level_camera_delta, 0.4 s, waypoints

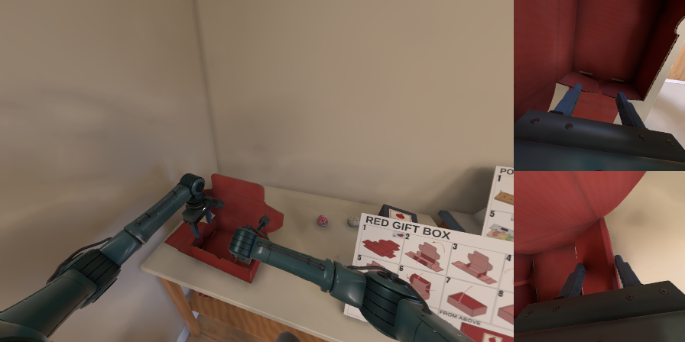R -11 550 370, 11 86 50, 92 10 -38, 55. L -209 533 454, 0 100 2, -39 2 -92, 63. Base. Camera 1396, 0 52 85, 100 0 0

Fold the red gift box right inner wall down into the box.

R503519501487500469500 L498516497498500500501 B500500500
